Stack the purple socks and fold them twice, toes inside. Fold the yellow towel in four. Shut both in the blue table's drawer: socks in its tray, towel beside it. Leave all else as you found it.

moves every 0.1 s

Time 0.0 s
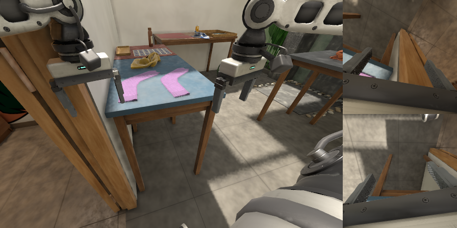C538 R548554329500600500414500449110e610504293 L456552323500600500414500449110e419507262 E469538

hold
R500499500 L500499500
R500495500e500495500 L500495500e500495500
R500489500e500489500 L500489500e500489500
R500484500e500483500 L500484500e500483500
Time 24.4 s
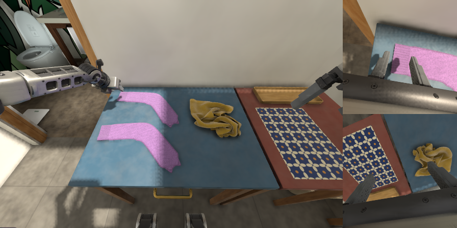C549 R598562305494599514401492514110e632510232 L433613389508582557600497491042e407541294 E500550

R504532528510508505500e505531506 Le500497500
R501535529511508505500e504532507
R497538530511507505500e503533509
R491542531512505506500e501534510
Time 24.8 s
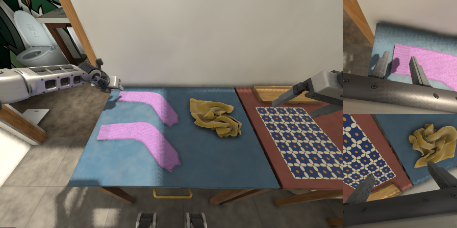C549 R599577318490595530404482523110e634524236 L433612389508582557600497492042e407540295 E500550

R484544532512504507500e500536512
R475543532513502507500
R465536534517498506500e494537516
R457528533520493504500e492535516
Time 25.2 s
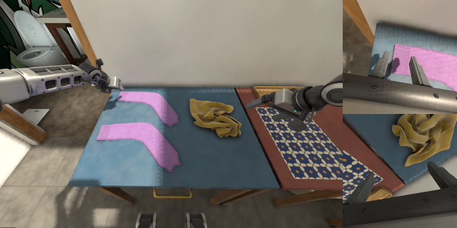C549 R589595332481586548407469520110e633541242 L433612389508582557600497491042e407540295 E500550

R449514533523489503500e490532518 L500500500
R442503531525485503500e487530520
R439490531529479500500e486526521
R440477534536474492500e485522524
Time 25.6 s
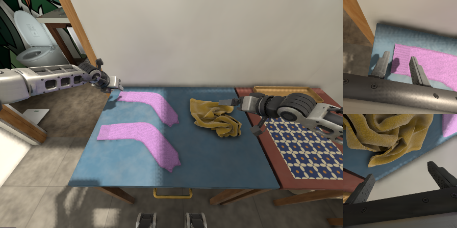C549 R565597346465562570408465486110e627554250 L433612389507582557600497492042e407540295 E500550

R441465534542471485500e484517527
R438458527546468481500e482513529
R434456516548467478500e481511530
R430459504551467476500e480508531
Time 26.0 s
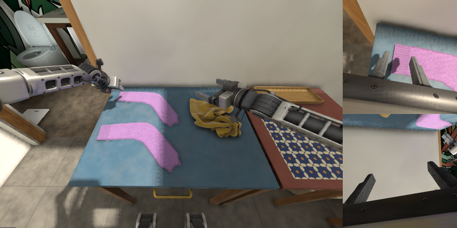C549 R538581357441525577424515437110e620560263 L433612389508582557600497491042e407540295 E500550

R428464492552467475500
R429471480553467473500
R432481471554467473500
R437493464554466473500
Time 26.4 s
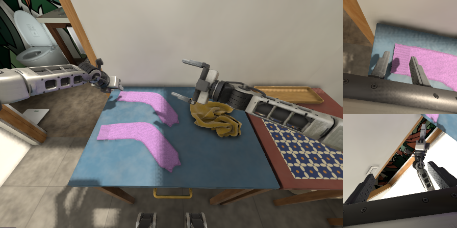C549 R507569350413502549476585453110e610560277 L433612389507582557600497492042e407540295 E500550

R444505460553465474500
R454516458551464474500
R465527459549464475500
R476534464547464475500
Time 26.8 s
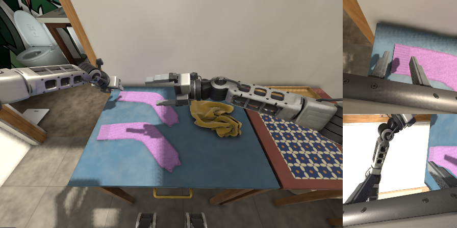C549 R487575333402519504520594528110e599555290 L433612389507582557600497492042e407540295 E500550

R488539472544464475500
R499541481541465476500
R509541489537466476500e477483516
R516537498533467475500e478482514
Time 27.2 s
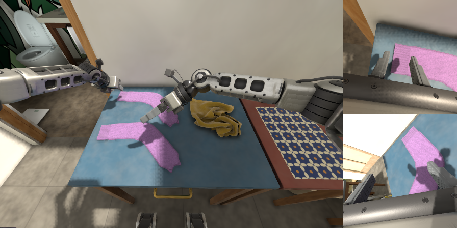C549 R485592324422559480515550585110e589548298 L433612389507582557600497492042e407540295 E500550

R522532506530469476500e479481513
R525526512526471476500e480482511
R527519517523474477500e481483509
R527513520520477478500e484482507
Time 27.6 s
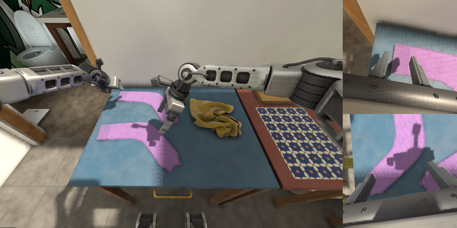C549 R495604328457589483484511598110e580540303 L433612389508582557600497491042e407540295 E500550

R526508521517480480500e485484506
R523504520514483482500e488487504
R520500519511486484500e489488503
R517499516509489487500e490491503
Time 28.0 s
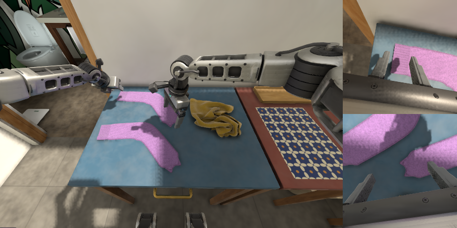C549 R506606337486599496460498592110e575534305 L433612389508582557600497491042e407540295 E500550

R513497513507492490500e493493502
R509498508505495493500
R505498505503497496500
hold
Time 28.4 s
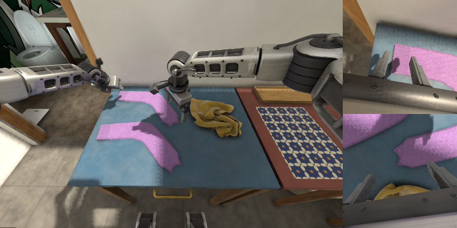C549 R510604341498600503451496587110e573531306 L433612389508582557600497491042e407539295 E500550

hold
hold
hold
R496513499500500500460
R493526499500501500460 L501502501500501500500
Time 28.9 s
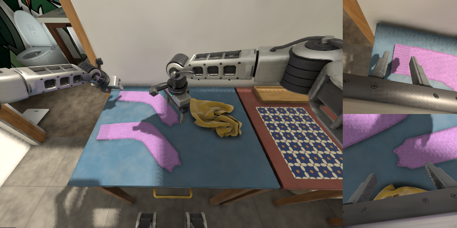C549 R509608341498600503451496587087e572532306 L433612389508582557600497491042e407539295 E500550

R494532499499501500460 L501509501
R497530499500500500476 L500517501
R498528499 L500522500
R500525500 L500523500
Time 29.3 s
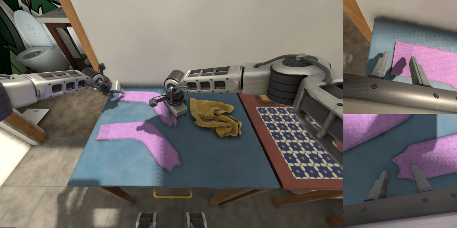C549 R508621341498600503452496587048e568540306 L433619389508582557600497491042e409543295 E500550

R500519500 L500519500
R500513500500500500500 L500513500
R500507500 L500507500
hold
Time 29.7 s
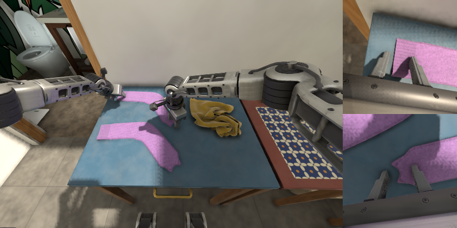C549 R508625341498600504452496587048e566543306 L433623390508581557599497491042e412547296 E500550

hold
R499504501500500500495 L501504500499500500495
R499504502501500500483 L502504500499501499484
R498504505501500501500 L503504499
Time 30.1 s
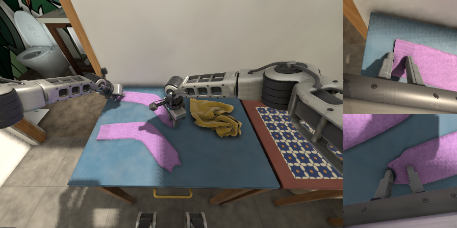C549 R507625342498600504451495587031e566543306 L434623390510581557599495490026e412547296 E500550

R498504505501500501487 L503505499499501499490
R497504507502500501500 L505505499499501498500
R497505506501500501491 L505505499499501499492
R497505506501501501500 L507505499499501499500
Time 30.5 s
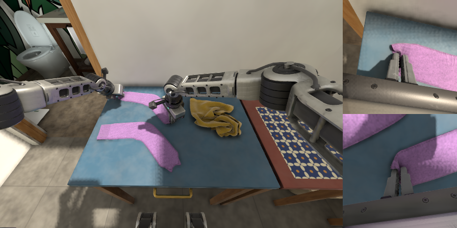C549 R506625344496600507452492587006e565543306 L436623390512581557599493489006e412547296 E500550

R498505505500501500495 L506505498499501500495
R498505504500500500500 L505505498
R499505503 L503505499
hold
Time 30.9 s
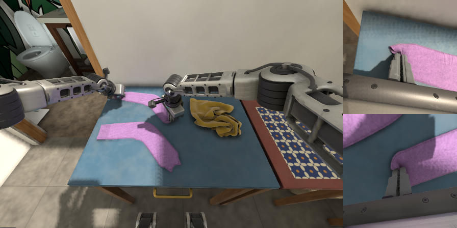C549 R505625346496600508452491587003e564544306 L437623390513581557599493488002e412547296 E500550

R500504501 L502504499
R500498499 L501498497
R500490498 L501491496
R500484497 L499484497
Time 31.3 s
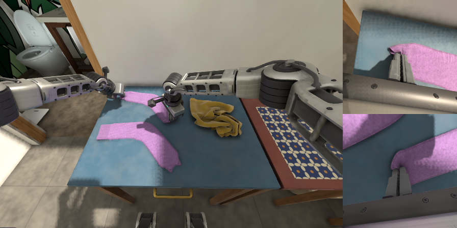C549 R505622345496600507452492587003e565542305 L438621388513582556599493488002e411546295 E500550

R500482497 L500482497
R500489498 L500490498
L500497500
hold
hold
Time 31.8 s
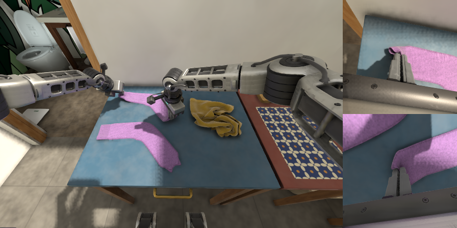C549 R505618344496600507452492587003e566540306 L438617388513582556599493488002e408543295 E500550

hold
R500490495 L500489494e493489497
R501478489 L500478488e485481493
R502467481501499500500 L500467479497499499500
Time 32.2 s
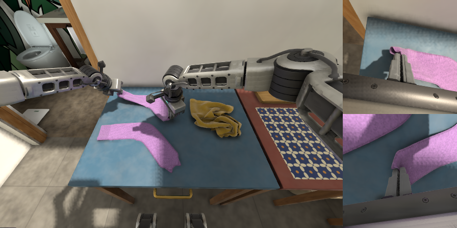C549 R505613341496600508452491587003e568537306 L438611384513582556599493488002e405539293 E500550

R505464474500498500500 L501465470491498499500
R512469470501496501500 L503470462482496497500
R519479467501494501500 L506481455473495496500
R522486466502493501500 L507488451468495495500
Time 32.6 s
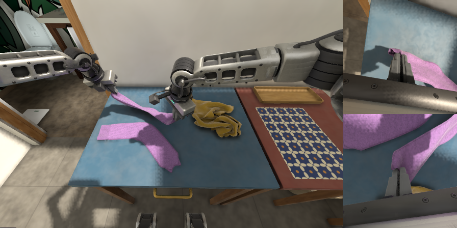C549 R510601330494599509447489584003e580529304 L439601370513592536599488496002e399531289 E500550

R521489466502493501500 L506490450468495494500
R511496466502495502500 L501496454476496494500
R500504468503497502500 L495504460485498494500
R492513470504498503500 L490513466493499491500
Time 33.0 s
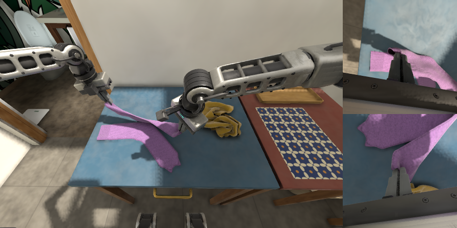C549 R514600314490598514441483579003e589527301 L438600349521598503597479507002e395529286 E500550

R489518471504499504500 L488518470498500489500
R488522472504500504500 L488522473501500488500
R488523475505500504500 L489523476501500487500
R489525478505500504500 L490525478501500488500
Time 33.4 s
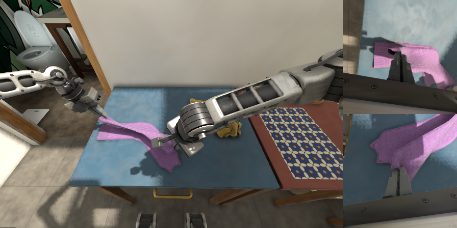C549 R509610302484597521442474577003e586534302 L433609337539592503592461507002e386534274 E500550

R491525480505500503500 L491525480501500489500
R493524483504500503500 L493525484501499490500e493508485
R494523487503500503500 L494523488501499492500
R496518491502500502500 L496518491500500494500
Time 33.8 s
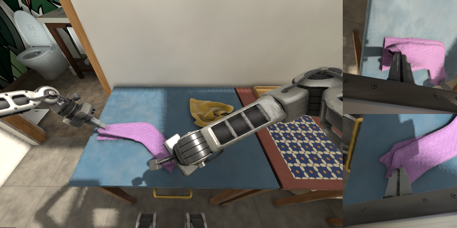C549 R506620295480595526443467576003e582544302 L430620331550586504586449507002e383539268 E500550

R498512495502500501510 L497512494500500496510
R500506497501500500506 L497505497501500498506
R501501498500500500510 L497500499500500499508
R502497497 L496497500
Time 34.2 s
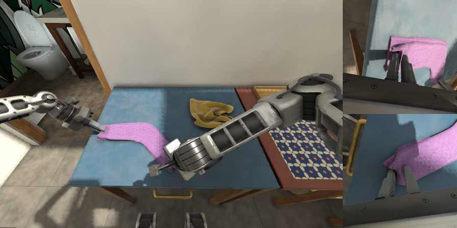C549 R506622294480594527444466575020e582547301 L429621330553585504584447507007e383540266 E500550

R503495497500500500516 L496495500500500500525
R503493497497500498500e497489503 L495490500
R502491498494500495519e494486505 L494485499500500500534
R500488499490500492500e490485506 L493479499
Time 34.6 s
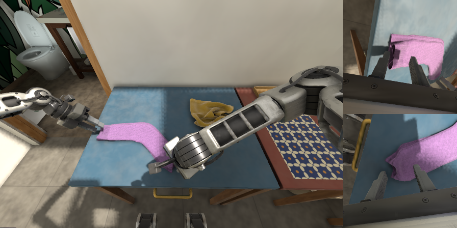C549 R507619293483596523443471577056e581544302 L427618330553585505584447507041e382539265 E500550

R498485499488500490508e487484507 L494475500500501500504
R498486500489500492500e488486505 L496477500
R498490500491500494500e492489504 L497483500
L499491499
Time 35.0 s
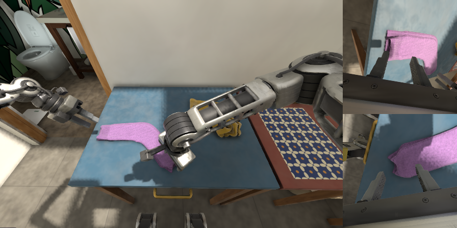C549 R506613293495600506440492580064e576538305 L425608329553585504584447506045e380535262 E500550

R499499500498499499500 L499497500
R500500500
R500500500500500500500
hold
R500504500
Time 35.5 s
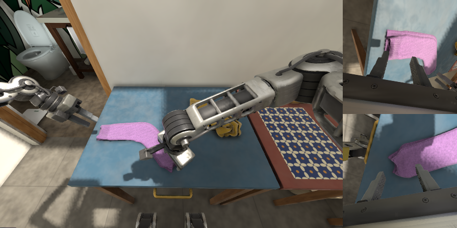C549 R506613293495600506440493580064e576537305 L425607329553585504584447506045e380535261 E500550

R501508500
R501514500
R500518500
R500520500
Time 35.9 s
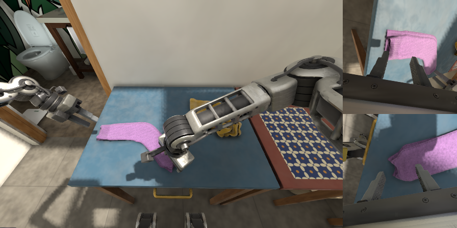C549 R506618293495600506440493580064e575540304 L424607329553585504584447506045e380535261 E500550

R500519500
R500515500
R500511500501500500493
R499505501
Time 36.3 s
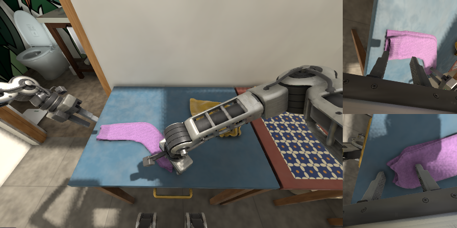C549 R507625292496600506440493580058e575544304 L425607329553585504584447506045e380535262 E500550

R496503504502500502482
R494503507504500503500
R493503508505501504490
R491503511505501505490
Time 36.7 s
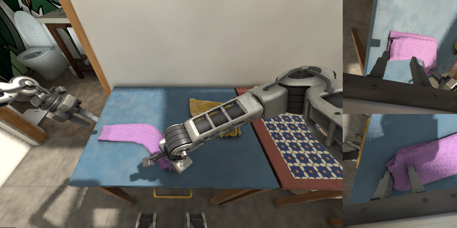C549 R505625294494599509440489579033e574545304 L424607330553585504584447506045e380535262 E500550

R492503511504501504490
R490503513505500504490
R491503512505500504490
R493503509505500504490
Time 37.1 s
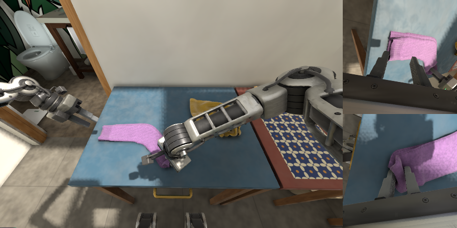C549 R503625297490599514440483578016e574545304 L424607329553585504584447506045e380535262 E500550

R496502505503501502492
R496503505502501502492
R498501502500500501495
R495493504500499500500
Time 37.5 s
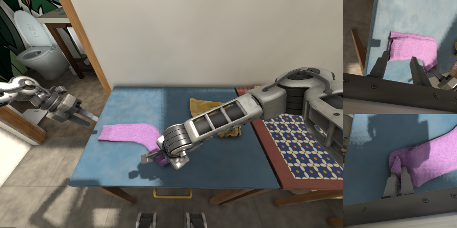C549 R502625299488598516441480578007e574545304 L425607329553585504584447506045e380535262 E500550

R490483509499497499500
R482471515498494497500
R478465518497491496500
R479469516497491497500
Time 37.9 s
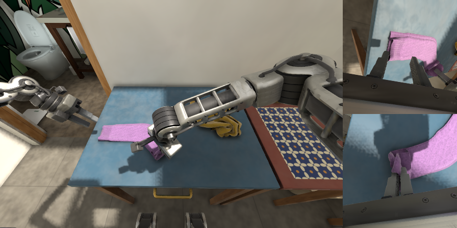C549 R495614304490599513434484574005e569538306 L424607329553585504584447506045e380535261 E500550

R484478513498493498500
R492488507499496498500
hold
hold
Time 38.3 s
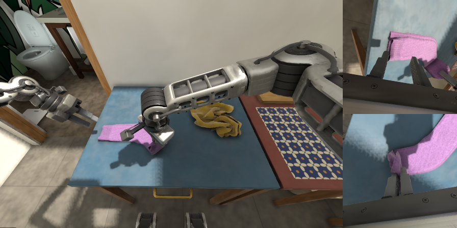C549 R491608308492599510429487569005e565534307 L425607329553585504584447506045e380535261 E500550

R500501500
R499500501
R493499506499497499500
R485498512498493498500
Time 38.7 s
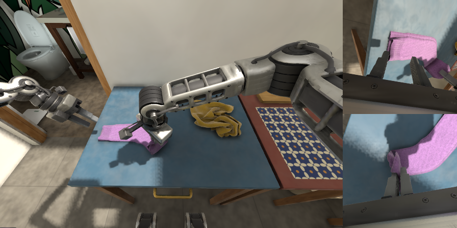C549 R490608309492599509428488568005e563534307 L424607329553585504584447506045e380535261 E500550

R476500520497489496500
R469504525496487495500
R468512526495487494500
R471519524496487495500
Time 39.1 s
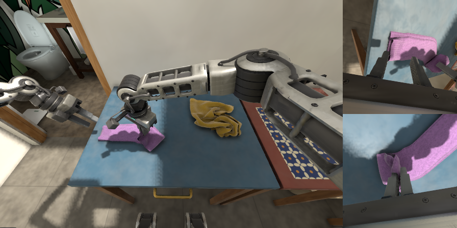C549 R476611320500600501415499553005e547537306 L425607329553585504584447506045e380535261 E500550

R476523521497488496500
R480522517498490497500
R486518512499493497500
R491512508500496498510
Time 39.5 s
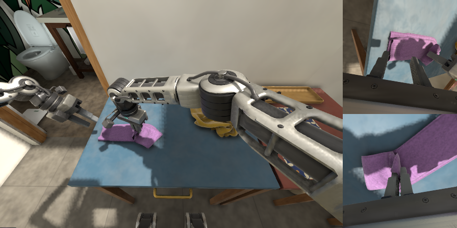C549 R469618326504600498410505543005e530544299 L425607329553585504584447506045e380535261 E500550

R496506505500498499504
R498502502500499500507
R498499501
R498496501500500500525
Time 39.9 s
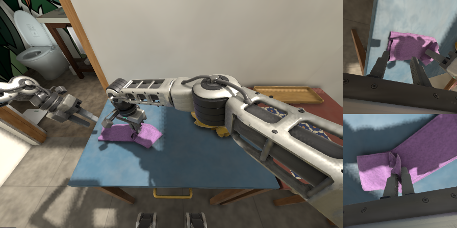C549 R467620327505600497409506541008e527545297 L425607329553585504584447506045e380535261 E500550

R498489501
R499481501501501500526
R505474502501503500500
R513470503500507500500
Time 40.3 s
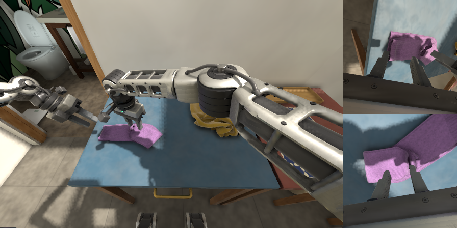C549 R469611328505600498410505544039e529541299 L425607329553585504584447506045e380535261 E500550

R527474506500516501500
R541482509501524501500
R550487511501529500500
R553488510500531500500
